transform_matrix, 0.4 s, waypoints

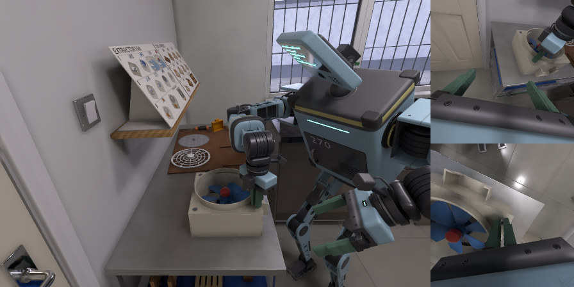R 540 38 129, 0 0 -100, -7 100 0, 8. L 550 259 219, 47 -61 -64, -79 -61 1, 110. Base. Camera 910 456 606, -44 -79 -43, -86 51 -6
right matrix: -0.998 -0.067 -0.002 0.540 -0.067 0.998 -0.002 0.038 0.002 -0.002 -1.000 0.129; gripper: 0.008
left matrix: 0.398 -0.789 0.469 0.550 -0.501 -0.615 -0.609 0.259 0.768 0.008 -0.640 0.219; gripper: 0.110
base: 0.000 0.000 0.000

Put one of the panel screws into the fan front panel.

right matrix: -0.999 -0.054 -0.002 0.540 -0.054 0.999 -0.001 0.038 0.002 -0.001 -1.000 0.122; gripper: 0.000
left matrix: 0.398 -0.789 0.468 0.550 -0.500 -0.614 -0.611 0.259 0.769 0.009 -0.639 0.219
